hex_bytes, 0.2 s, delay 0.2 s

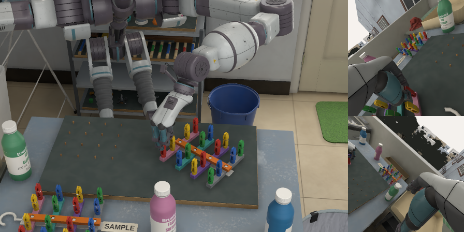R -567 876 1443, 0 100 0, 25 0 -97, 119, tips 21 -14 152, 30 130 154, 6 130 155. L -40 1155 1305, -2 100 -8, 51 8 85, 0, tips 22 -48 152, 25 -73 154, 9 -55 80. Camera 1240, -1 63 78, 100 1 0

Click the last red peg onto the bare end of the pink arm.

80080080080080080000080080080080080080080080080080D7F579F800800800FF67F17EE7F9800800800800800800
